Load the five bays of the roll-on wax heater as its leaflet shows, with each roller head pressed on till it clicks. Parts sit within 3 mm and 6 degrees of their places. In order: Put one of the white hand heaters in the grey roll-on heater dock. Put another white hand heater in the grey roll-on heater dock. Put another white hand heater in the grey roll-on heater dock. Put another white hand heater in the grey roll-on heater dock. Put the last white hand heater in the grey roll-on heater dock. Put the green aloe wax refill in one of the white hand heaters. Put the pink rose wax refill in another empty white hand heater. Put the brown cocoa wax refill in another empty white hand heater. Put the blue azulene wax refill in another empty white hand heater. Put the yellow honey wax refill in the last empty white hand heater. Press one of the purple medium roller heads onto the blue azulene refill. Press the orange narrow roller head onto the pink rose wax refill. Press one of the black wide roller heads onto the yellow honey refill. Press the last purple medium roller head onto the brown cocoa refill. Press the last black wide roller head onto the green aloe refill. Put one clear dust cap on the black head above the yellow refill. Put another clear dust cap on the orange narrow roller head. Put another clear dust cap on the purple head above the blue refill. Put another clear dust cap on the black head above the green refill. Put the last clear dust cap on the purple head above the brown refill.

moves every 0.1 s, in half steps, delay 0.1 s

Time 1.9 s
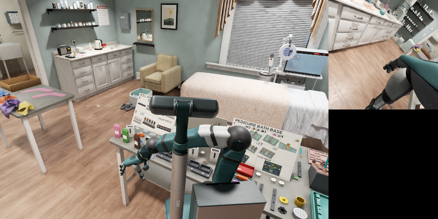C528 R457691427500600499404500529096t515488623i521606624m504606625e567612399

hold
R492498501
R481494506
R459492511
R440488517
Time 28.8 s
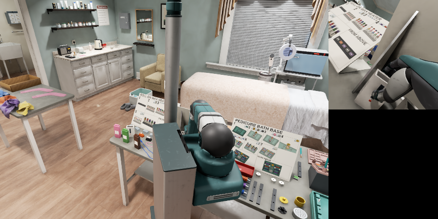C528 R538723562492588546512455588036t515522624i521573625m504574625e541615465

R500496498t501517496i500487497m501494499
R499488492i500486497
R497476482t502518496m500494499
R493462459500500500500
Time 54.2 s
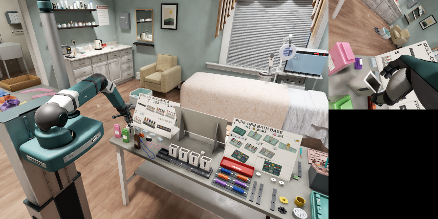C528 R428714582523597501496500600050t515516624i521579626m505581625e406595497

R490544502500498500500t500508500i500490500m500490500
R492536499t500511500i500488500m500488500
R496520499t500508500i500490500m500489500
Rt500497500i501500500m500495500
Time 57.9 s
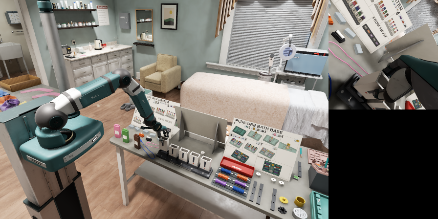C528 R496707524520598490550499587031t515524624i521569625m504570625e444578472

R504518501
R502528500500502502500
R500534500
R500534500
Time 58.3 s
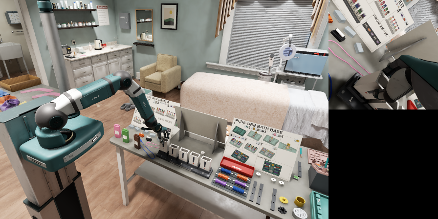C528 R497711524518598490551500586031t515524624i521569625m504570625e445583473

R500530500
R500518498
hold
hold
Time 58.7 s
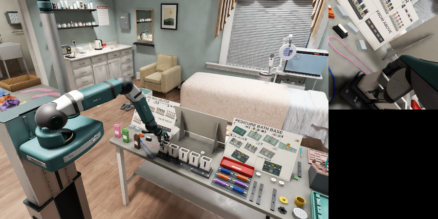C528 R497716524518598490551500586031t515524624i521569625m504570625e445587473

hold
Rt501513497i499491498m501496499
Rt500504499i500497499m500499499
Rt500499500i500501500m500501500
Rt500497500i500503500m500503500
Rt500495500i500505500m500505500
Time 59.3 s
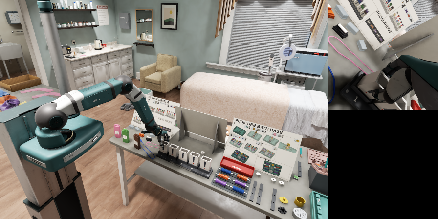C528 R497716524518598490551499586035t515522624i521572625m504572625e445587473

Rt500492500i500509500m500508500
Ri500506500m500505501
Rt500496501
Rt500499500
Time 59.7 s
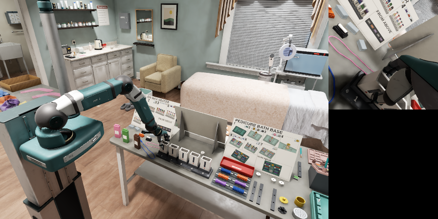C528 R497716524518598490551500586049t515514624i521579625m504579626e445587473

hold
hold
R500484500
R498466502t501501500i500499500m500499500
R486448513500500502500t501505500i500497500m500498500
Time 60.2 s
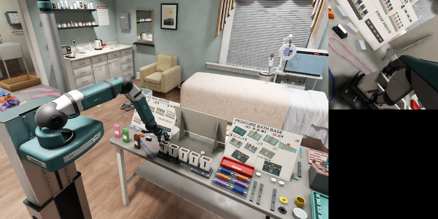C528 R497713524518598490551499586049t515515624i521579625m504578626e445584473

R472440523503498504500t500501500i500499500m500499500
R449454544505498505500i500499500
R427478558506496509500
R416492564506496511500
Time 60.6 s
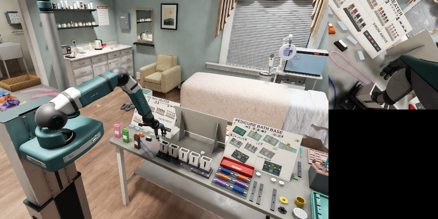C528 R487704532515599493550499587046t515516624i521577625m504577626e439576476

R412496563506496511500
R409496561508496511500
R407496557508496511500
R404496554506496511500
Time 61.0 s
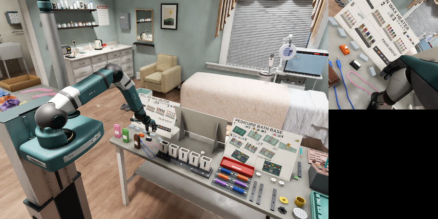C528 R469704544508600498548498588046t515516624i521577625m504577626e430575482

R401498550506496511500
R401498548506496511500
R400498544506496511500
R397496539504496511500
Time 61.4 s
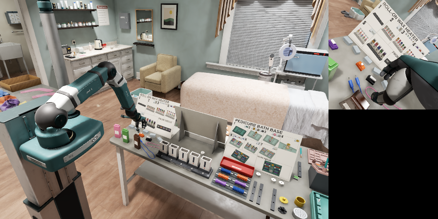C528 R448703554500600502545498589046t515516624i521577625m504577626e420574488

R397498535504496511500
R396500531504496511500
R403502526504496511500
R426506519
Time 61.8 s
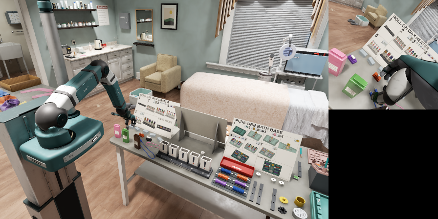C528 R428703560492600504543500590046t515516624i521577625m504577626e410573492

R453510510501498506500
R476508504
R490504502
hold
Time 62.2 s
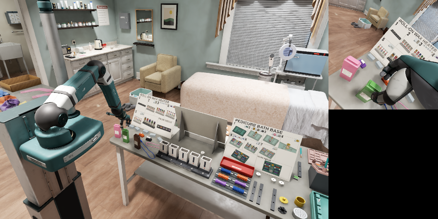C528 R421705562489599504542500591046t515516624i521577625m504577626e407574493

hold
R500510500t500504500i500496500m500496500
R500524500i500497500m500498500
R498536500i500497500m500497500
R498540500502500500500t500504500i500497500m500498500
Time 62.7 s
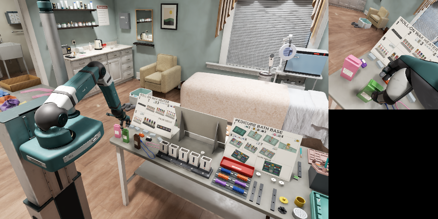C528 R421708562489599504542500591040t515519624i521574625m504575626e407578494

R498536500i500495500m500495500
R498530498t500510500i500488500m500487500
Rt500510500i500488500m500487500
Rt500510500i500494499m500494499
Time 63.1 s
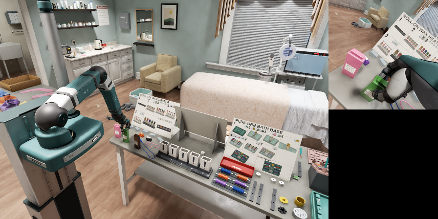C528 R421715562489599505542500591025t515526624i521566626m504566626e407584496

R500500500t500500499i500498499
Rt501507498i500494498m500497498
Rt501513496i499489497m500494498
Rt502517495i499488496m500494498
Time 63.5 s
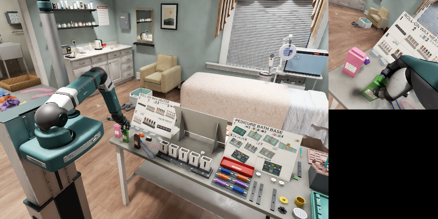C528 R421715562489599505542500591020t515527624i521563625m504563625e407584496

R500496498
R502484498t502518495i500488496m500494498
R501466494
R500442476
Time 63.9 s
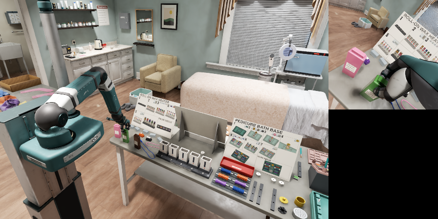C528 R421713562489599505542500591019t515528624i521562625m504562625e407581495

R500424453498502500500
R500412443498504500500
R499410437
R497414438498504500500
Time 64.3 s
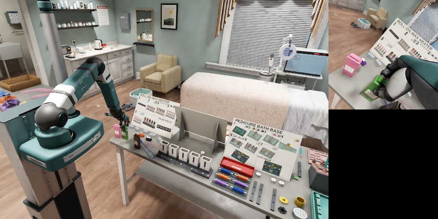C528 R421698552490599505544500590019t515528624i522562625m504562625e407562488

R498420442
R498438456496502501500
R499458470
R499478486
